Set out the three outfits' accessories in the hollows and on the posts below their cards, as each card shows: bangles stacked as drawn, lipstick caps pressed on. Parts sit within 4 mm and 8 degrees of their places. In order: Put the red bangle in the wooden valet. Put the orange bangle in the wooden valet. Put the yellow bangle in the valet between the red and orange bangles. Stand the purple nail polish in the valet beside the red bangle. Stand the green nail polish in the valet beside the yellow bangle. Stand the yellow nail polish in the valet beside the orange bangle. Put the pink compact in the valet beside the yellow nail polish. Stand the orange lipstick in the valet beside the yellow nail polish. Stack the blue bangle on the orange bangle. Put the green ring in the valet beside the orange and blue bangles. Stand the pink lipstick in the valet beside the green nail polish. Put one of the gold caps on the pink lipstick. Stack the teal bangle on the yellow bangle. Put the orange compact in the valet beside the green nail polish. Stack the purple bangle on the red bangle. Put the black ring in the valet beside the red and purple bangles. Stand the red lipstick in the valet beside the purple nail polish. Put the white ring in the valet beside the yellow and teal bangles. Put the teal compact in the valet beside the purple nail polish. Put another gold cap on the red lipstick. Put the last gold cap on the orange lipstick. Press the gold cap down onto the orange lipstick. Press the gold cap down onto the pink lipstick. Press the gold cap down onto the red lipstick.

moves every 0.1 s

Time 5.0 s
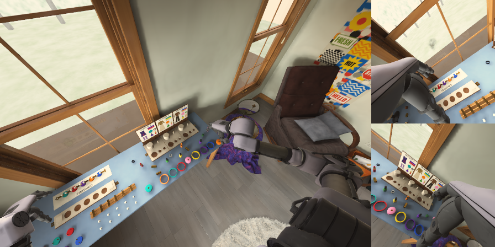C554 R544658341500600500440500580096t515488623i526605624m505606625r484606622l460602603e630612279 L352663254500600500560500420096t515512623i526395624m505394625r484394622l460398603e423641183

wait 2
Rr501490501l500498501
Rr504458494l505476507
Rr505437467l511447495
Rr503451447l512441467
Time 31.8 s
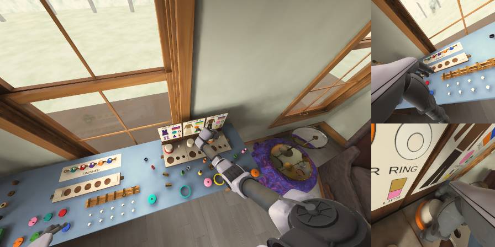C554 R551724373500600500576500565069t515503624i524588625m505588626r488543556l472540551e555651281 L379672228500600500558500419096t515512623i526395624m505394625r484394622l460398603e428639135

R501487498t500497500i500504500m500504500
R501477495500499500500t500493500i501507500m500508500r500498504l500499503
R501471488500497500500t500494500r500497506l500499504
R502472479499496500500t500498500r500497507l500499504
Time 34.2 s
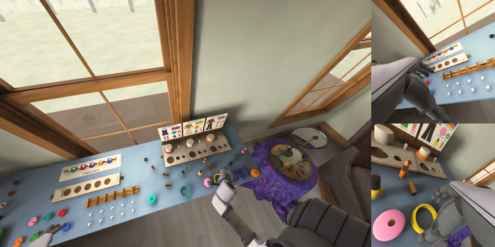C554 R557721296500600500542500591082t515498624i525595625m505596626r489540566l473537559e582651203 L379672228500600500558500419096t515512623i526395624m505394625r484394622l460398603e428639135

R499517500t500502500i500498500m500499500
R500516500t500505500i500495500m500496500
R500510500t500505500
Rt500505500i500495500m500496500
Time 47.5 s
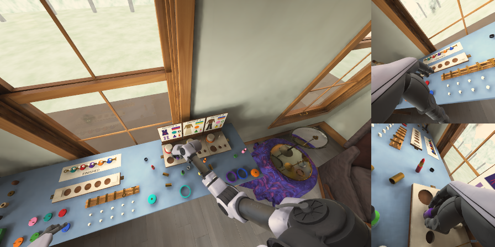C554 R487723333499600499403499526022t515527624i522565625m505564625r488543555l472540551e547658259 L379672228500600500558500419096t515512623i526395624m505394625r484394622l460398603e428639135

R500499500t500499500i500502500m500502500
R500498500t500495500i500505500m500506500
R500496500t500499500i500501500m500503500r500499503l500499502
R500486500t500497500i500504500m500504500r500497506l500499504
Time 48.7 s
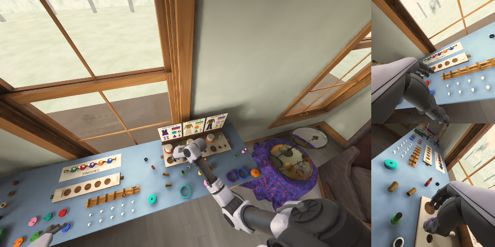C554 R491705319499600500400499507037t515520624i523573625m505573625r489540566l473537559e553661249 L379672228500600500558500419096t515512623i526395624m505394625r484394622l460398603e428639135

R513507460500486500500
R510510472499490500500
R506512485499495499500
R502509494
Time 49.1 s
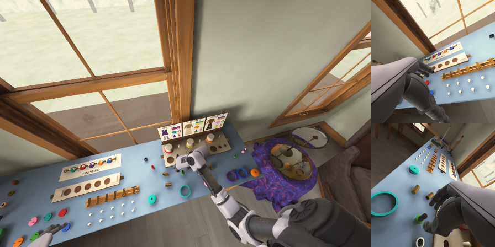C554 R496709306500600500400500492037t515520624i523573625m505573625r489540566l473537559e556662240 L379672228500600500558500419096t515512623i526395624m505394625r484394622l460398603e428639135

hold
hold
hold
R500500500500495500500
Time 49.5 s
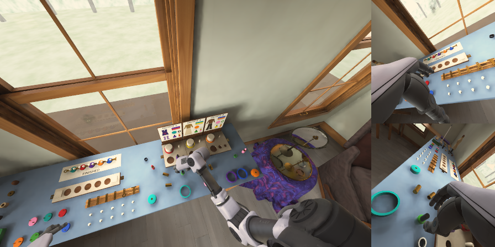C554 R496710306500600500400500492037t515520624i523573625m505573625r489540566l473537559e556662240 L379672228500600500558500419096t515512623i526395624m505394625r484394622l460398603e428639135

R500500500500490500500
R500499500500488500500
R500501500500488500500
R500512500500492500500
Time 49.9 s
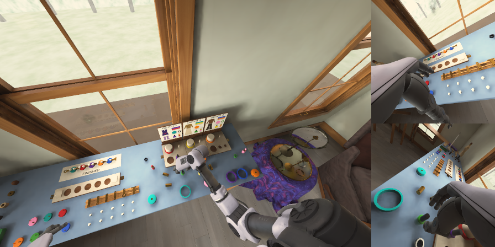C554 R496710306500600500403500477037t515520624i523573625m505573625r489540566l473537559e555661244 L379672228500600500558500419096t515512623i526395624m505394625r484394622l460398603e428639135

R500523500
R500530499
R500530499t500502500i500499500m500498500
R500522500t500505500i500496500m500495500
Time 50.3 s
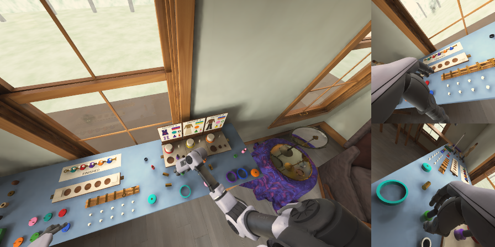C554 R496721305500600499403500474037t515521624i523573625m505572625r489540566l473537559e555661245 L379672228500600500558500419096t515512623i526395624m505394625r484394622l460398603e428639135

R500512501m500495500
R500505501t500504500i500496500m500495500
R500501500t500504500i500496500m500495500
Rt500504500i500496500m500495500
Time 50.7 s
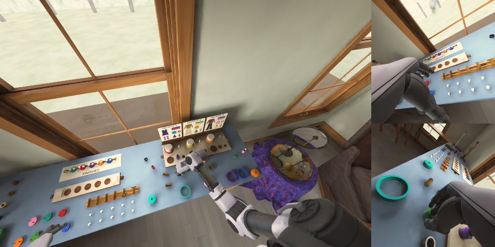C554 R496725306500600500403500474027t515526624i522568625m505567625r489540566l473537559e555661246 L379672228500600500558500419096t515512623i526395624m505394625r484394622l460398603e428639135

Rt500504500i500496500m500495500
Rt500499500i500496500m500499500
Ri500495500
Rt500503499i500499500m500498499
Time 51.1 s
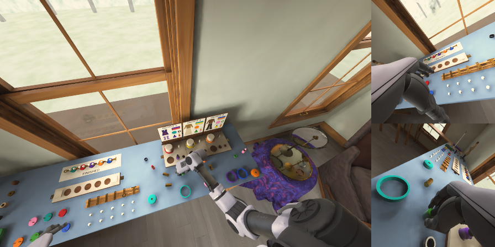C554 R496725306500600500403500474022t515527625i522564625m505563626r489540566l473537559e555661246 L379672228500600500558500419096t515512623i526395624m505394625r484394622l460398603e428639135

Rt500509498i500499499m500496498r500500499l500500499
Rt500510498r500500497l500500497
Ri500498499m500496498
Rt501508498i500497499m500495498r500500497l500500497
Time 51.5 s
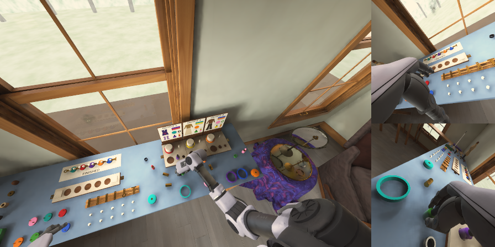C554 R496725306500600500403500474020t515529624i522564625m505563625r489540563l473538557e555661246 L379672228500600500558500419096t515512623i526395624m505394625r484394622l460398603e428639135

Ri500496499r500500497l500500498
R501499501t501508498l500500498
R504492505m500494498r500500497l500500498
R510485512t501509498l500501498
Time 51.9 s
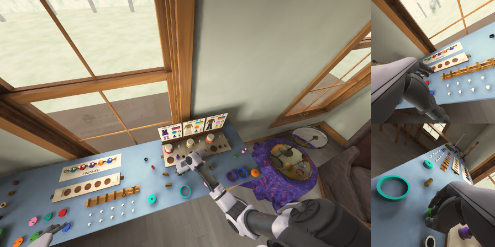C554 R496724306500600500403500474019t515529624i522564625m505563625r489540560l473538554e556661246 L379672228500600500558500419096t515512623i526395624m505394625r484394622l460398603e428639135

R518484523r500501497l500501498
R526486532l500501498
R531490538r500501498
R534493540i500496499r500501499l500501499
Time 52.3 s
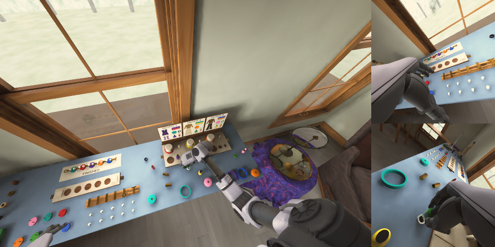C554 R504718316500600500403500474019t516529624i522564625m505563625r488541557l473539552e565660257 L379672228500600500558500419096t515512623i526395624m505394625r484394622l460398603e428639135

R534495541t500510498r500501499
R534497541m500494498r500501499l500501499
R533499541r500501499
R530500537i500495499
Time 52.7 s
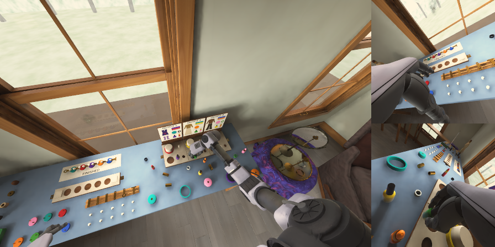C554 R520716335500600500403500474019t515529624i522564625m505563625r488543556l472540551e574655272 L379672228500600500558500419096t515512623i526395624m505394625r484394622l460398603e428639135

R524503529t501511497m500493498
R517506519
R509506510
Rm500493497
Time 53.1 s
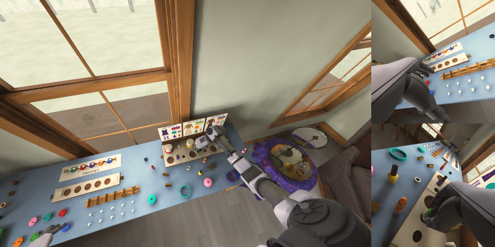C554 R528718344500600500403500474019t515529624i522564625m505562626r488543556l472540551e576651280 L379672228500600500558500419096t515512623i526395624m505394625r484394622l460398603e428639135

hold
hold
hold
hold
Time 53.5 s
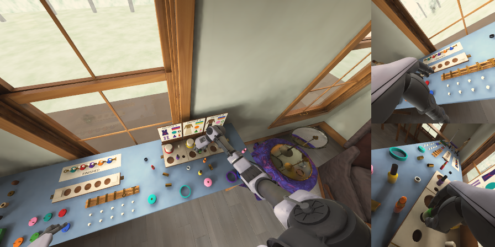C554 R528718344500600500403500474019t515529624i522563625m505562626r488543556l472540551e576651280 L379672228500600500558500419096t515512623i526395624m505394625r484394622l460398603e428639135

R499505500
R499510499499500501500
R499510499
R500507500
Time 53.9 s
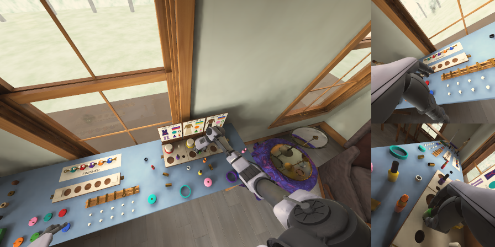C554 R528721343499600499403499474019t515529624i522563625m505562626r488543556l472540551e574651280 L379672228500600500558500419096t515512623i526395624m505394625r484394622l460398603e428639135

hold
hold
hold
R500501500t501506499i500498500m500497499
Rt500501500i500499500m500499500
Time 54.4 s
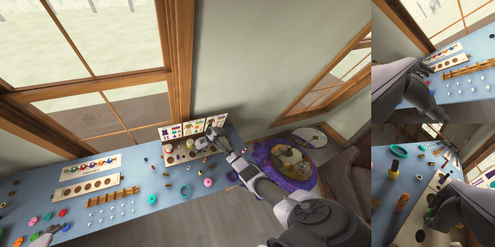C554 R527723343499600499403499474020t516528625i522564626m505563626r488543556l472540551e574651281 L379672228500600500558500419096t515512623i526395624m505394625r484394622l460398603e428639135

R500501501t500499500i500501500m500501500
hold
R500500500t500499500i500501500m500501500
R500499500i500501500m500501500
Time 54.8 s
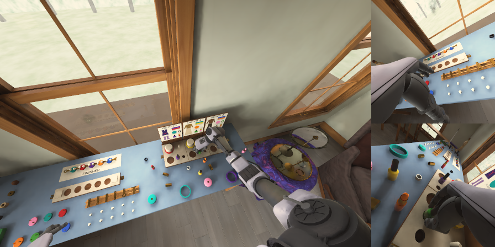C554 R527723344499600499403499474023t515527625i522565625m505564626r488543556l472540551e574651281 L379672228500600500558500419096t515512623i526395624m505394625r484394622l460398603e428639135

R500498500t500495500i500505500m500505500r500500501
R500495500t500499500i500501500m500503500r500499503l500499502
R501485500t500497500i500503500m500504500r500499505l500499504
R501473499t500496500i500505500m500506500r500499505l500499504
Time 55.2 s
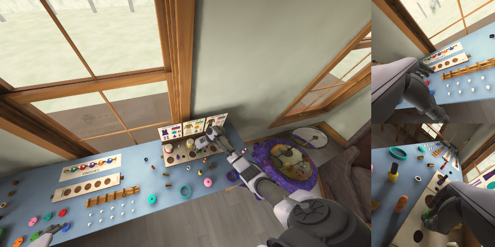C554 R528718344499600499403499474030t515524625i522568625m505569626r488542560l473539554e575651280 L379672228500600500558500419096t515512623i526395624m505394625r484394622l460398603e428639135

R500461498500499500500t500496500r500499505l500499505
R500458495r500499505l500499504
R499468487500498500500r500499504l500499504
R499483476500496500500
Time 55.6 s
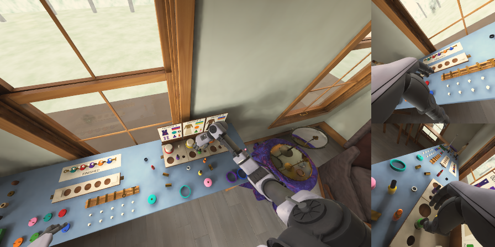C554 R528704340500600500404500472037t515521625i523573626m505573626r489540565l473538559e583650278 L379672228500600500558500419096t515512623i526395624m505394625r484394622l460398603e428639135

R498500461499495500500
R498508450500493500500
R499514444500493500500
R498514443500493500500
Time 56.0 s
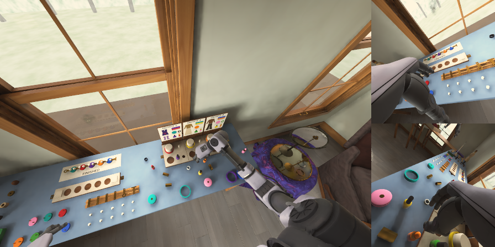C554 R527707320500600500407500463037t515520625i523573626m505573626r489540566l473537559e589654265 L379672228500600500558500419096t515512623i526395624m505394625r484394622l460398603e428639135

R498512449500494500500
R498509460500495500500
R499505479
R500502493
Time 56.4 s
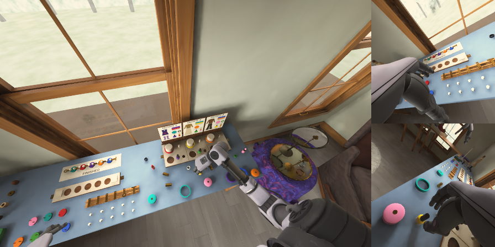C554 R526710306500600501409500458037t515520625i523573626m505573626r489540566l473537559e589657251 L379672228500600500558500419096t515512623i526395624m505394625r484394622l460398603e428639135

hold
hold
R500512500
R500524500
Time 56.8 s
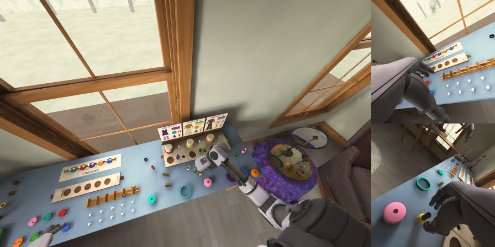C554 R526712306500600500409500458037t515520625i523573626m505573626r489540566l473537559e589657251 L379672228500600500558500419096t515512623i526395624m505394625r484394622l460398603e428639135

R499530500
R500529500t500503500i500498500m500497500
R500522500t500506500i499494500m500494500
R500513500500500500500t500506500m500494500
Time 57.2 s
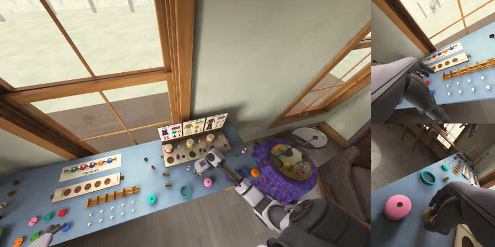C554 R526724306500600500409500458029t515524625i522569626m505569626r489540566l473537559e584658250 L379672228500600500558500419096t515512623i526395624m505394625r484394622l460398603e428639135

Rt500506500i499494500m500494500
R500501500t500505500i499494500m500494500
R500500500t500505500i499494500m500494500
Rt500500499i500499499m500493499
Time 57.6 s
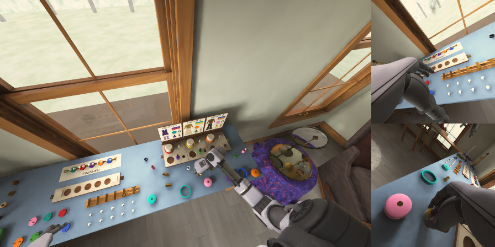C554 R526725306500600500409500458020t515528625i522564626m505563626r489540566l473537559e584659250 L379672228500600500558500419096t515512623i526395624m505394625r484394622l460398603e428639135

Rt500505498i500497499m500498498
Rt501510497i500496499m500497498r500500498l500500498
Rt501511497r500500497
Rt501510498r500500497l500500497
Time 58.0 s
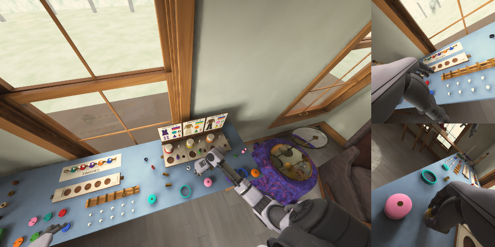C554 R526725306500600500409500458019t515529624i522564626m505563626r489540563l473537558e584658250 L379672228500600500558500419096t515512623i526395624m505394625r484394622l460398603e428639135

Rt500509498r500500497
Ri500495498m500496498r500500497l500500498
R500498500r500500497l500500498
R501488501t501509498m500495498r500501497l500500498
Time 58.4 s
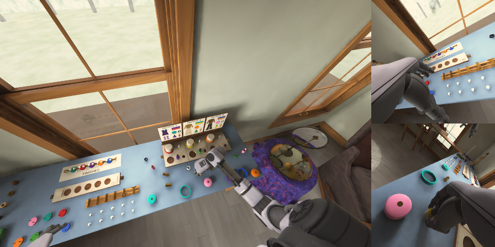C554 R526724306500600500409500458019t515529624i522563625m505563625r489540560l473538555e584658250 L379672228500600500558500419096t515512623i526395624m505394625r484394622l460398603e428639135

R503476504r500501497l500501498
R508469509l500501498
R513469515t501510498r500501498l500501498
R520473523t501511497i500495499m500495498l500501498
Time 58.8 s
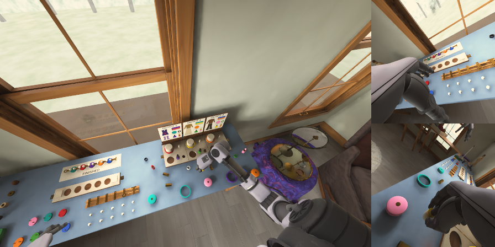C554 R529713309500600500409500458019t515529624i522563625m505563625r488542557l473539553e591656254 L379672228500600500558500419096t515512623i526395624m505394625r484394622l460398603e428639135

R526479531t501512497i500494499m500494498r500501499
R533487538r500501499l500501499
R536494542l500501499
R537500543
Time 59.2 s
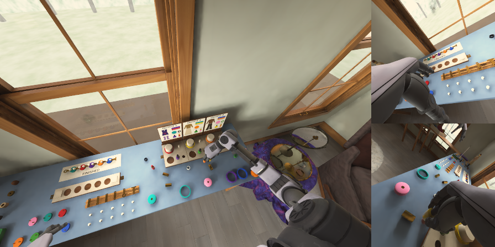C554 R544707326500600500409500458019t515529624i522563626m505563626r488543556l472540551e602646268 L379672228500600500558500419096t515512623i526395624m505394625r484394622l460398603e428639135

R537504543
R537507543
R536509542
R535513542
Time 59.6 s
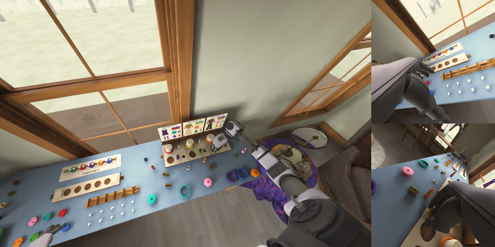C554 R559710343499600500409499458019t515529624i522563626m505563626r488543556l472540551e602640281 L379672228500600500558500419096t515512623i526395624m505394625r484394622l460398603e428639135

R534516540
R526519530
R517520519
R506514507
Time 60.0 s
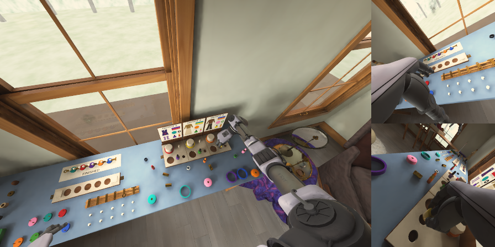C554 R569718354499600499409499458019t515529624i522563626m505563626r488543556l472540550e589637295 L379672228500600500558500419096t515512623i526395624m505394625r484394622l460398603e428639135

hold
R500501500
hold
R500501500
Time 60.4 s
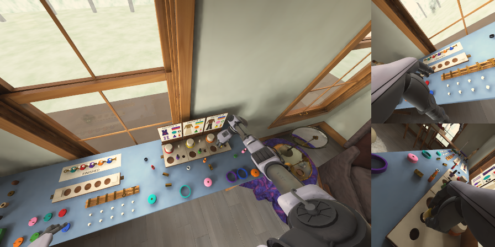C554 R569718355500600500409500458019t515529624i522563626m505563626r488543556l472540550e587636296 L379672228500600500558500419096t515512623i526395624m505394625r484394622l460398603e428639135

R500505500501500499500
R501509500502500499500
R501510500
R500508500
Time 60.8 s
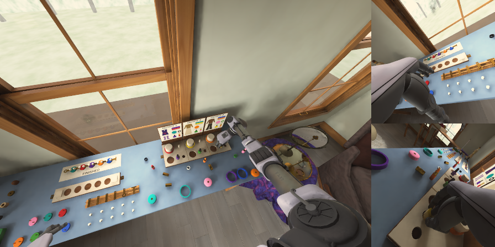C554 R569722355500600502409501458019t515529624i522563626m505563626r488543556l472540550e585636296 L379672228500600500558500419096t515512623i526395624m505394625r484394622l460398603e428639135

R500504500
hold
hold
hold
R500501500t502509498i500495498m500496498
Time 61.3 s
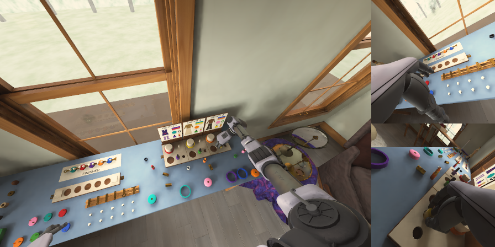C554 R569722355501600502409501458019t515529624i522563626m505563626r488543556l472540550e584636297 L379672228500600500558500419096t515512623i526395624m505394625r484394622l460398603e428639135

Rt501503499i500498499m500499499
Rt500499500i500501500m500501500
R500500501
Ri500501500m500501500
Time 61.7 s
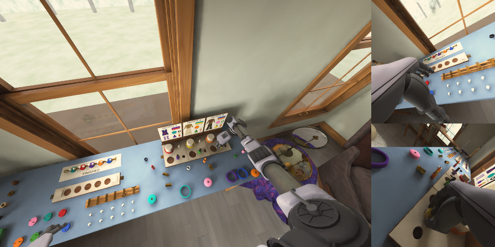C554 R569723355501600502409501458022t515528624i522565626m505564626r488543556l472540550e584636297 L379672228500600500558500419096t515512623i526395624m505394625r484394622l460398603e428639135

R500499500t500499500i500501500m500501500
R500498499t500497500i500503500m500503500
R501495500t500498500i500502500m500502500
R500486501t500496500i500505500m500505500r500499502l500499502
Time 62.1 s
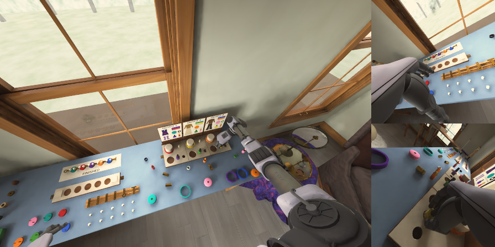C554 R569722355501600502409501458026t515525624i522567626m505567626r488543556l472540550e585636296 L379672228500600500558500419096t515512623i526395624m505394625r484394622l460398603e428639135

R500475501t500493500i501507500m500507500r500498506l500499504
R500465498t500491500i501509500m500509500r500497507l500499505
R498464495t500489500i501510500m500510500r500498506l500499505
R494473486t500489500i501510500m500511500r500500504l500499504
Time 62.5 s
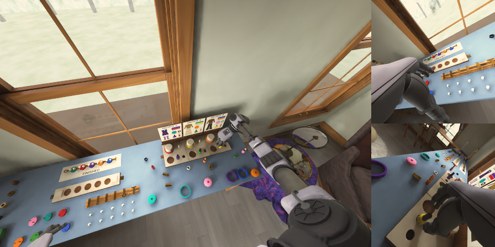C554 R569711354501600502409502458042t515518624i523575626m505575626r489540562l473539555e597636291 L379672228500600500558500419096t515512623i526395624m505394625r484394622l460398603e428639135

R489487477t500491500i501509500m500509500r500500503l500499503
R483501464t500495500
R479509456499500501500l500500501
R476514450l500500501
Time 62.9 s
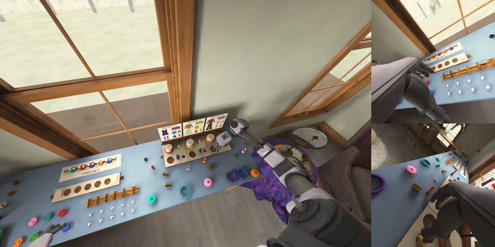C554 R562707341501600502409502458063t515508624i524586626m505585626r489540566l473538559e608637280 L379672228500600500558500419096t515512623i526395624m505394625r484394622l460398603e428639135

R476514449
R476514450
R476514451499500501500
R476514450
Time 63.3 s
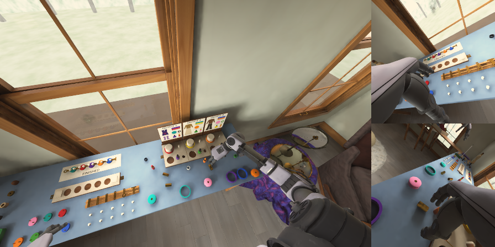C554 R552713320500600501409501458063t515507624i524586626m505586626r489540566l473538560e611642266 L379672228500600500558500419096t515512623i526395624m505394625r484394622l460398603e428639135

R476513451
R476514450
R477513452499500500500
R480511459
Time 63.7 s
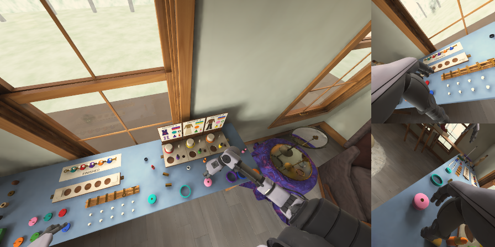C554 R542719300500600500409500458063t515507624i524586626m505586626r489540566l473538560e606650248 L379672228500600500558500419096t515512623i526395624m505394625r484394622l460398603e428639135

R484509467
R491505481
hold
hold
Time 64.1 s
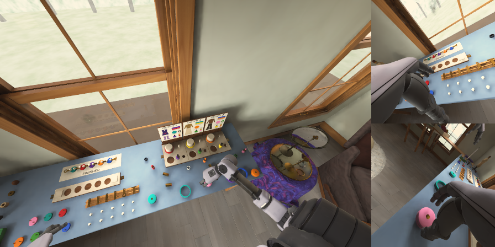C554 R538721291500600500409500458063t515507624i524586626m505586626r489540566l473538560e601653239 L379672228500600500558500419096t515512623i526395624m505394625r484394622l460398603e428639135

hold
R500508501
R500514501t500502500i500499500m500498500
R500514501t500505500i500496500m500495500
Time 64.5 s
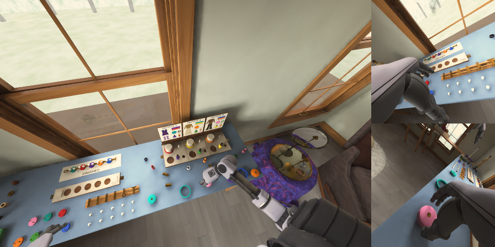C554 R538724291500600500409500458063t515508624i524586626m505585626r489540566l473538560e599654239 L379672228500600500558500419096t515512623i526395624m505394625r484394622l460398603e428639135

R500509500m500495500
R500505500t500504500i500496500m500495500
Rt500504500i500495500m500494500
Rt500504500i500495500m500494500
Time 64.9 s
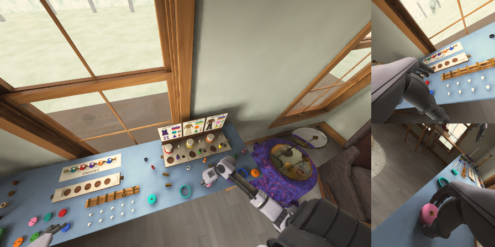C554 R538726291500600500409500458051t515513624i524580626m505578626r489540566l473538560e598654239 L379672228500600500558500419096t515512623i526395624m505394625r484394622l460398603e428639135

Rt500504500i500495500m500494500
Rt500499500i499495500m500499500
Ri499495500
Rt500501500i500499500m500498499
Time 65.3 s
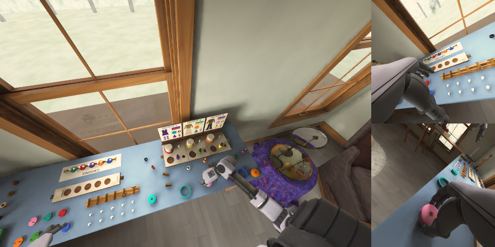C554 R538726291500600500409500458047t515513625i523575626m505575626r489540566l473538560e598654239 L379672228500600500558500419096t515512623i526395624m505394625r484394622l460398603e428639135

Rt500508500i500499500m500496499l500500499
Rt501512498i500497499m500494498r500500497l500500497
Rt501514498i500495499m500494498
Rt501512498m500493498r500500497l500500498
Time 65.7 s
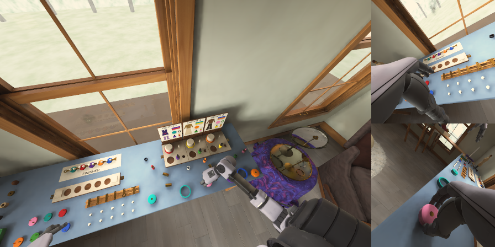C554 R538726291500600500409500458044t515515624i523575625m505574625r489540563l473538557e598654239 L379672228500600500558500419096t515512623i526395624m505394625r484394622l460398603e428639135

Rt501512499i499493499m500492499r500500497l500500498
R500498501l500500498
R501489503500501500500r500500497l500500498
R502478507500503500500
